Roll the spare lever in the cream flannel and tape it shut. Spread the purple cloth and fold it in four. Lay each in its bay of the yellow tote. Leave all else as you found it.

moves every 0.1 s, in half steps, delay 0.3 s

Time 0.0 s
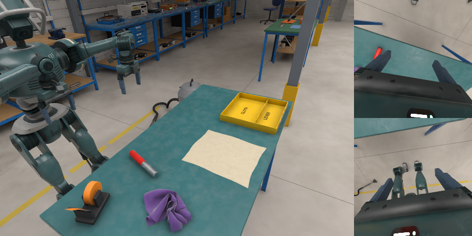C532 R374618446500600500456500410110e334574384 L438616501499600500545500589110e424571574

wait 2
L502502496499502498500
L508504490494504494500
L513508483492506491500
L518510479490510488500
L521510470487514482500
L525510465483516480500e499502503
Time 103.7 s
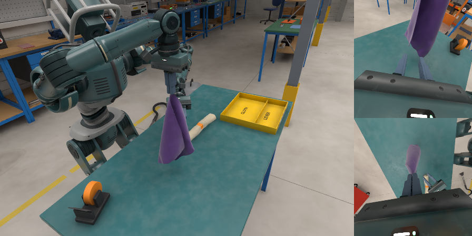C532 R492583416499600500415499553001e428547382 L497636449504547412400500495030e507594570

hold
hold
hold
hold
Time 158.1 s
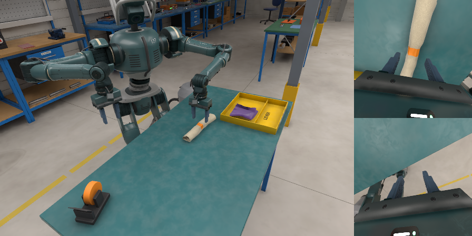C532 R425628450500600499427500431050e351575466 L522662496500600500419499558065e561594559

hold
L495528496500500500494
L493554493499500498500
L492562495499500498493
L498548497498500501493
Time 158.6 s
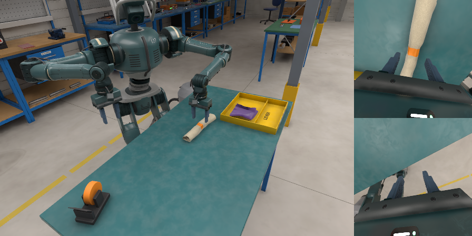C532 R425628450500600499427500431050e351575466 L522664496500600500419499558064e560595559

L500528500
L501510502500500500500
L500500500
L500498500500500500493
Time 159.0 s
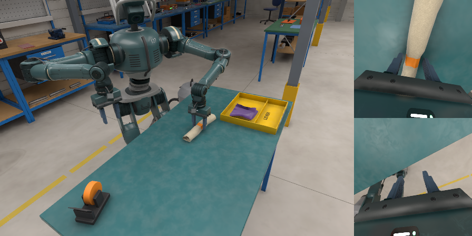C532 R425628450500600499427500431050e351575466 L521674495499600500419500558052e559600558

hold
L500500500500500500493
hold
L500500500500500500493
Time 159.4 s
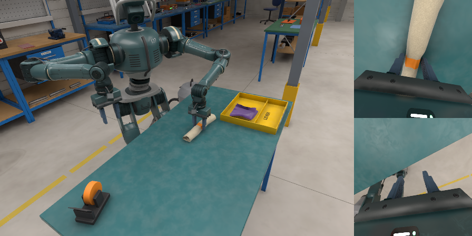C532 R425628450500600499427500431050e351575466 L521674495500600500419500558045e559600558

hold
L500500500500500500493
hold
L500500500500500500493
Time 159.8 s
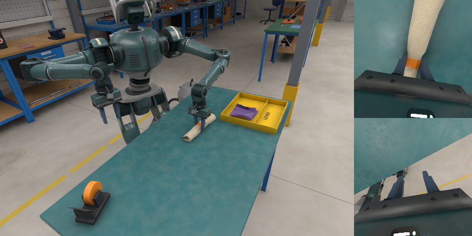C532 R425628450500600499427500431050e351575466 L521674495500600500419500558032e559600558

L500500500500500500504
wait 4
L500480500
L501456502
L508434502
L519422504499500498500
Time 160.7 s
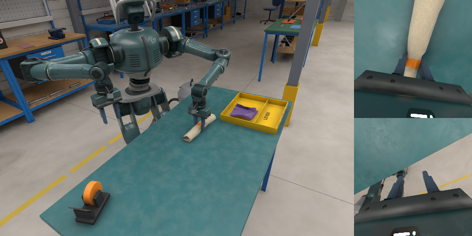C532 R425628450500600499427500431050e351575466 L521673495500600500419500558031e559599558

L539424506498498497500
L561434511498498497500
L583452516497498495500
L600470520496498493500
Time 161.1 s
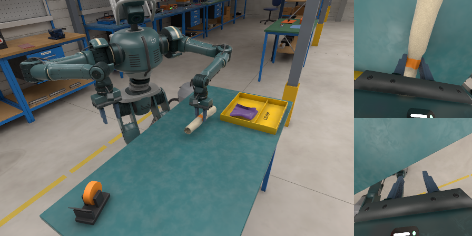C532 R425628450500600499427500431050e351575466 L526658496501600499418502558031e562592562

L608486522496498493500
L615494522496498493500e515484557
L618498523496498493500
L615498522496498493500
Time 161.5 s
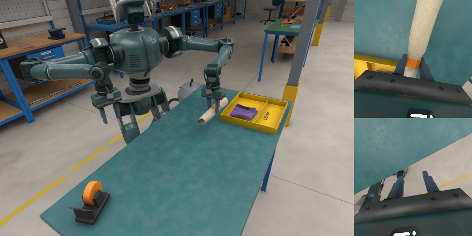C532 R425628450500600499427500431050e351575466 L546651500505600496418506557031e566588573

L616498524495498492500
L615498522495498492500
L615498522497498492500
L615500522497498492500
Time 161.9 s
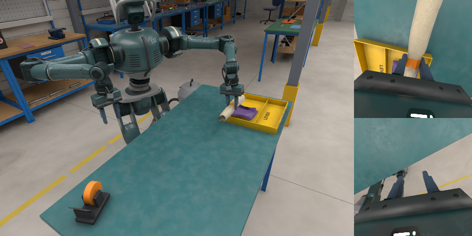C532 R425628450500600499427500431050e351575466 L572651505510599493417512555031e568587583

L616500524495498492500
L616500524495498492500
L611504522495498492500
L604508520495498492500
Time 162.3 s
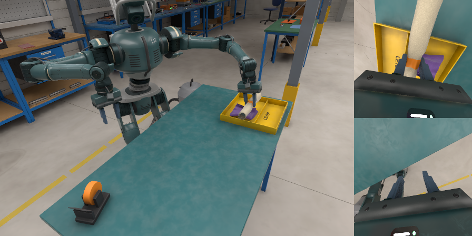C532 R425628450500600499427500431050e351575466 L597651509515598490417518554031e568587587

L588512516496498493500
L567512512497500495500
L536506505498500497500
hold
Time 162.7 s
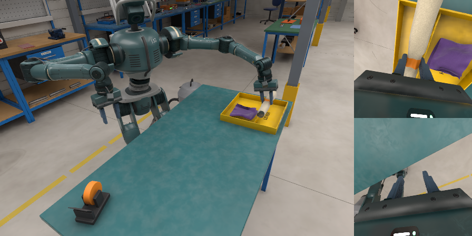C532 R425628450500600499427499431050e351575466 L619653514520597487418524552031e568589584

hold
hold
hold
hold
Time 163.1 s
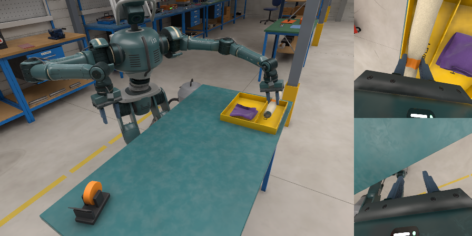C532 R425628450500600499427500431050e351575466 L624654515522597486418526551031e568590582

L500516500
L500536500
L500552500
L499556498
L499554498
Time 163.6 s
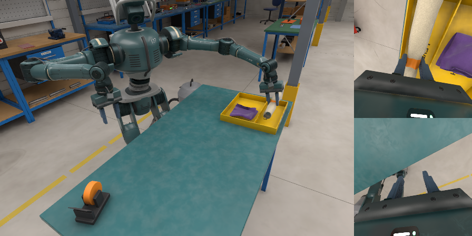C532 R425628450500600499427500431050e351575466 L624658515522597486418526551031e567592581

L500548500
L500536500
L500524500
L500510500
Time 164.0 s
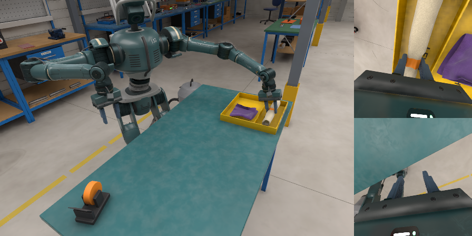C532 R425628450500600499427500431050e351575466 L624670515521597486418526551031e566597578

hold
hold
hold
hold
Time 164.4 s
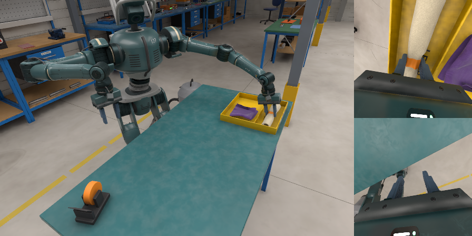C532 R425628450500600499427500431050e351575466 L624673514522597486418526551031e565598577

hold
hold
L500502500500500500510
L500500500500500500506
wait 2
L500500500500500500510
hold
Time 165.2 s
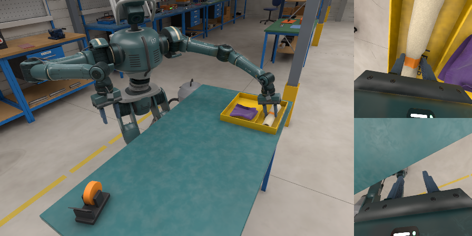C532 R425628450500600499427500431050e351575466 L624673514521597486418526551037e565598577

hold
hold
L500500500500500500505
hold
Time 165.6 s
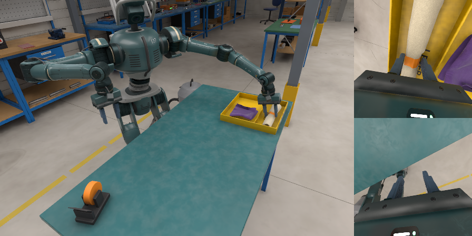C532 R425628450500600499427500431050e351575466 L624673514522597486418526551047e565598577

L498488501
L493472504
L488454507e511468529
L483438511
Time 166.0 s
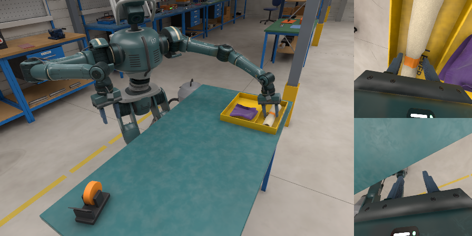C532 R425628450500600499427500431050e351575466 L624673514521597486418526551052e566598578

L474426511502500503505
L462420512504500507500
L449414513507500512513
L439408515510500515500
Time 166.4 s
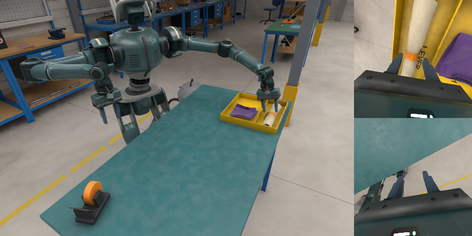C532 R425628450500600499427500431050e351575466 L621662516522597486418526551052e568591585

L430404516512500519509
L429406514512500519500
L435416513512500519505
L443428510510500515500
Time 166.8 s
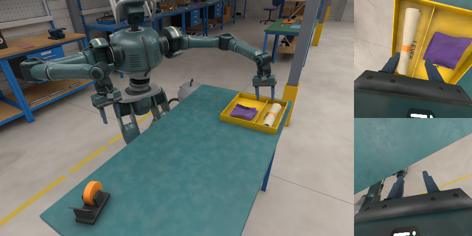C532 R425628450500600499427500431050e351575466 L609642519513599492416516553070e568583592

L461450506506500510500
L483478503
L496496500502500503500
hold
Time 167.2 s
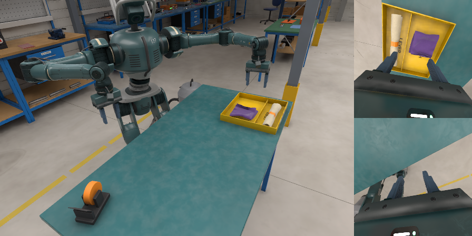C532 R425628450500600499427500431050e351575466 L596625522502600499415503553079e568579592

hold
hold
hold
hold
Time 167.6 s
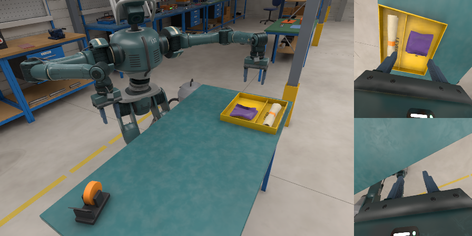C532 R425628450500600499427500431050e351575466 L595624522500600500415500553079e568578592

hold
hold
hold
hold
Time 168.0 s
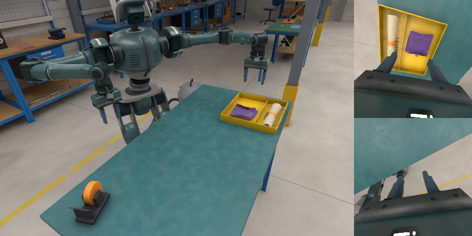C532 R425628450500600499427500431050e351575466 L595624522500600500415500553079e568578592

hold
hold
hold
hold
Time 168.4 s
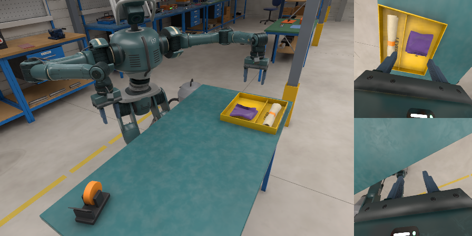C532 R425628450500600499427500431050e351575466 L595624522500600500415500553079e568578592

done
